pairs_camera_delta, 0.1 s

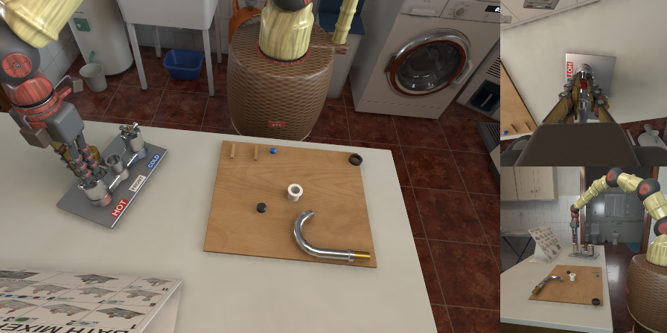R -355 7 648, -4 60 80, -97 -22 11, 14. Camera 686, 5 -60 -80

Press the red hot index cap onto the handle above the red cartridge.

position x=+0 y=+0 z=+0 rotation rx=+0.2 ry=+0.0 rz=+0.0 grip=+11
